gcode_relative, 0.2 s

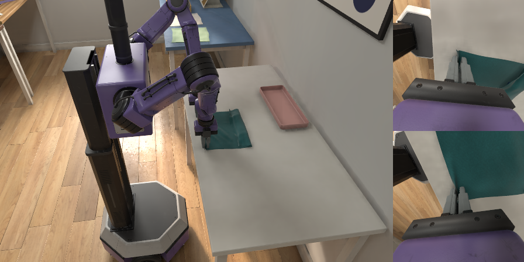R 346 -102 13, 0 0 -100, 100 -3 0, 9. L 347 123 13, 1 0 -100, 100 -2 1, 9. Base. Camera 193 -1050 893, 9 76 -64, 99 -13 -1

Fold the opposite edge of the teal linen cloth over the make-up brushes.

T1 G91 G1 X5.2 Y-0.4 Z0.1 A0.0 B0.0 C0.0 S3.7
T2 G91 G1 X4.2 Y-0.2 Z0.0 A0.2 B0.2 C0.0 S3.5
